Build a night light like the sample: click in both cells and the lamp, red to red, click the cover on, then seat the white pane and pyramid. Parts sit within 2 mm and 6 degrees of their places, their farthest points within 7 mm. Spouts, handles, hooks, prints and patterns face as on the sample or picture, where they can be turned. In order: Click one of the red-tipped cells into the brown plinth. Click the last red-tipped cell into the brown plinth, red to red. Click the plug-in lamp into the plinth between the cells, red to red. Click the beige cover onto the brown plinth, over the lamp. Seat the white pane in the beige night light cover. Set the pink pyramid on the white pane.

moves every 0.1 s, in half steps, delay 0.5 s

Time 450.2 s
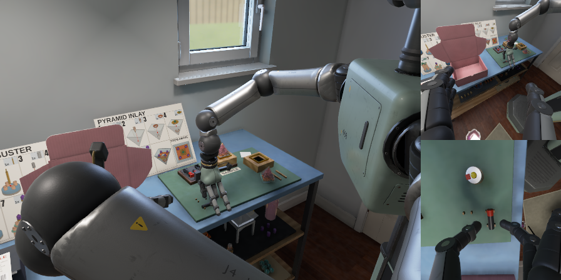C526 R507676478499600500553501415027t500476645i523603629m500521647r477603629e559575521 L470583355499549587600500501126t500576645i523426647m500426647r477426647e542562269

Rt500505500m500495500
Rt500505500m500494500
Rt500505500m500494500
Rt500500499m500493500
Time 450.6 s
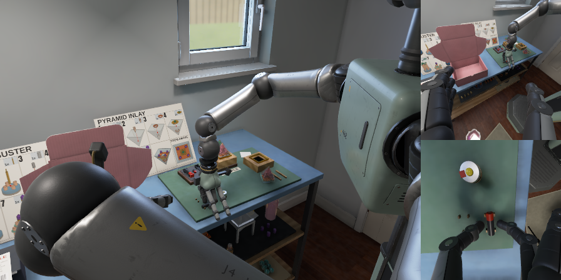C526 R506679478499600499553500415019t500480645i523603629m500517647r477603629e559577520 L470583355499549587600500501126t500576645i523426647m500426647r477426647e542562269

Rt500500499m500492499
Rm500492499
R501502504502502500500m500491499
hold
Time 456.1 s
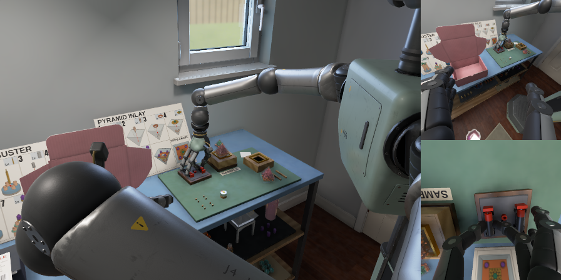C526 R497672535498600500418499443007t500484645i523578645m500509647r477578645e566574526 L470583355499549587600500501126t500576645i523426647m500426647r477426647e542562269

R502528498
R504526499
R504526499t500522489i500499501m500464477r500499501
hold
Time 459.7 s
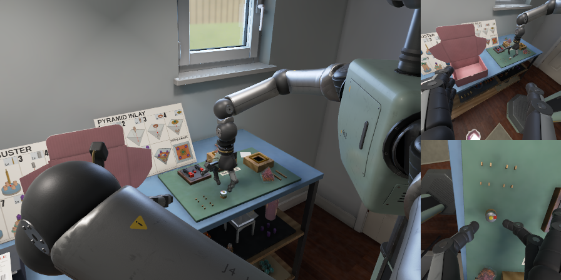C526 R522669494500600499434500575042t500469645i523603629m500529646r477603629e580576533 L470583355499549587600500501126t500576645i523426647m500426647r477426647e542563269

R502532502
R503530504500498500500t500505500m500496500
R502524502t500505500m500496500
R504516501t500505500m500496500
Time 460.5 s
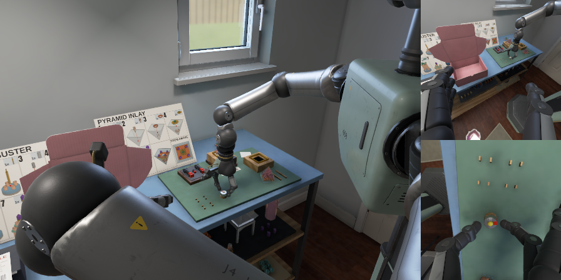C526 R522677494500600500432500574031t500475645i523603629m500524646r477603629e580579532 L470583355499549587600500501126t500576645i523426647m500426647r477426647e542563269

Rt500504499i500499501m500494498r500499501
Rt500511495i500495504m500481492r500495504
Rt500519491i500494505m500470485r500494505
Rt500521490i500494505m500467483r500494505
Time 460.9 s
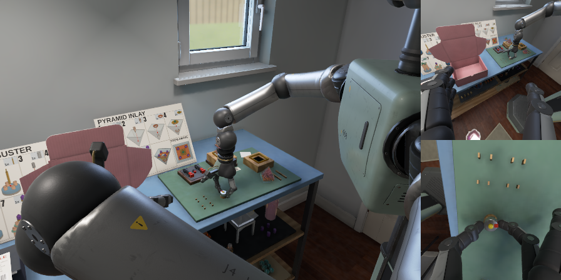C526 R523678494500600500432500574022t500480645i523603629m500520647r477603629e580580532 L470583355499549587600500501126t500576645i523426647m500426647r477426647e542563269

Rt500522490i500494505m500467483r500494505
Ri500494505m500466482r500494505
Rt500522490i500493505r500493505
Ri500493504m500465481r500493504
Rt500523489i500494504r500494504
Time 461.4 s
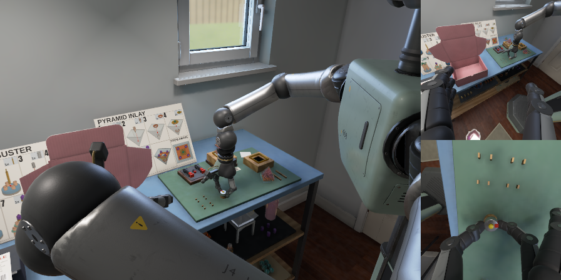C526 R523678494500600500432500574018t500482644i523598633m500518646r477598633e580580532 L470583355499549587600500501126t500576645i523426647m500426647r477426647e542563269

R502498500i500493504r500493504
R502488500i500493504r500493504
R500476502502496502500
R494466511505476507500
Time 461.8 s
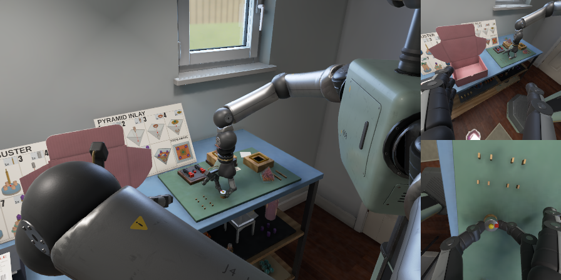C526 R523678494500600500432500574017t500482644i523591638m500517646r477591638e580580532 L470583355499549587600500501126t500576645i523426647m500426647r477426647e542563269

R486462521508450511500i500497501r500497501
R478466531510428510500
R472472536514414509500e508478509
R471478538516408507500i500498501r500498501e504474507
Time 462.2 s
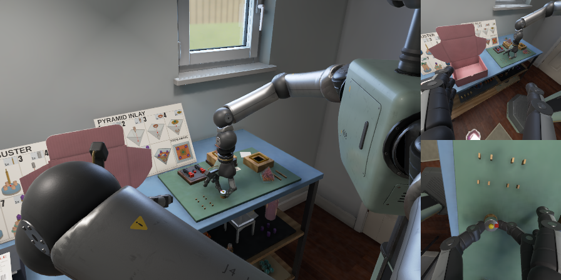C526 R522676494500600500432500573017t500482644i523583643m500517646r477583643e580579532 L470583355499549587600500501126t500576645i523426647m500426647r477426647e542563269

R467480539517404505500e503480505
R467482541518404500500
R469484541518406498500
R469486539517404495500
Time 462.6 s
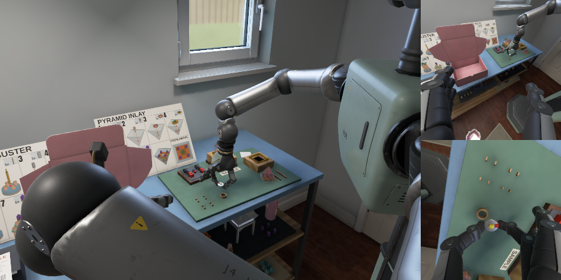C526 R517669501490599506406489531017t500482644i523579644m500517646r477579644e583574534 L470583355499549587600500501126t500576645i523426647m500426647r477426647e542562269

R467488541517404493500
R467490539515406491500
R467492541514404487500
R467494541511404486500e463488487
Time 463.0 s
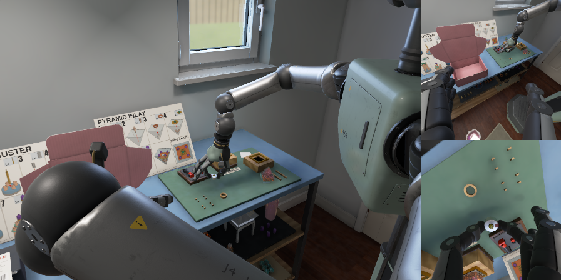C526 R511665508484598509406487469017t500482644i523578645m500517646r477578645e583570535 L470583355499549587600500501126t500576645i523426647m500426647r477426647e542562269

R469498539509406484500e454484483
R469500539505410485500e447490478
R469504537503410483500
R472512532499420484500
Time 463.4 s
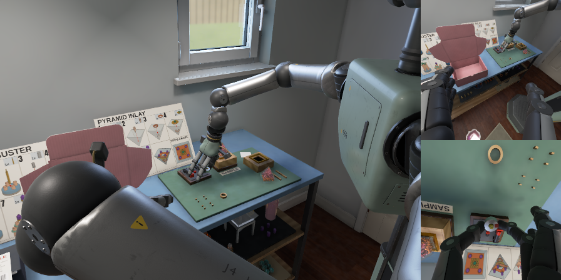C526 R502663518484598509457501410017t500482644i523578645m500517646r477578645e580569534 L470583355499549587600500501126t500576645i523426647m500426647r477426647e542562269

R477518527497432484500
R487520519498456490500
R496516509499478496500
R502510502500492498500
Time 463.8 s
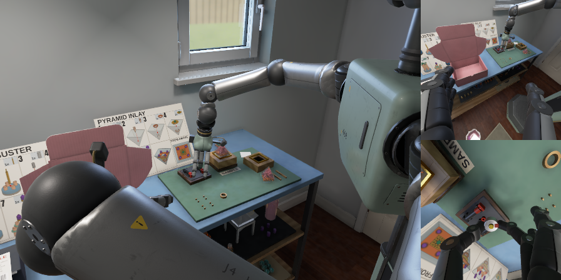C526 R495663527492600504525506403017t500482644i523578645m500517646r477578645e570567530 L470583355499549587600500501126t500576645i523426647m500426647r477426647e542563269

R504504499
hold
hold
hold
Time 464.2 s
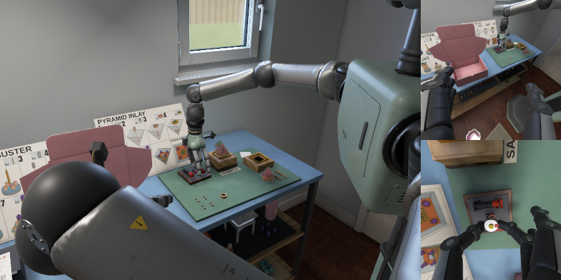C526 R491668531499600500557501418017t500482644i523578645m500517646r477578645e560568524 L469583355499549587600500501126t500576645i523426647m500426647r477426647e542563269

hold
hold
R500504500499500496500
R498510500498500492500
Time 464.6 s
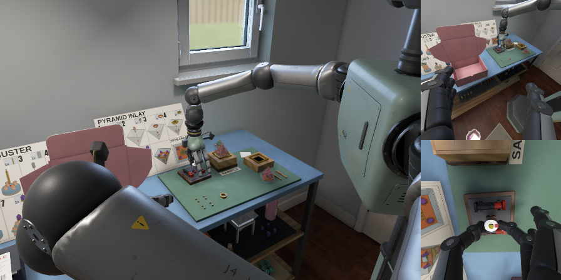C526 R491668531499600500558501418017t500482644i523578645m500517646r477578645e560568523 L470583355499549587600500501126t500576645i523426647m500426647r477426647e542563269

R498514498501500494500
R500514498502500498500
R504516499
R506516501
R506520501
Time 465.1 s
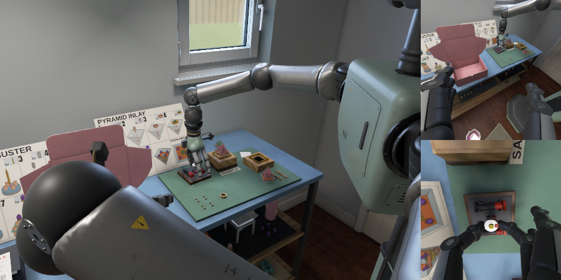C526 R491670531502600500558498419017t500482644i523578645m500517646r477578645e556569520 L470583355499549587600500501126t500576645i523426647m500426647r477426647e542563269

R506524501
R506528501
R509532502
hold
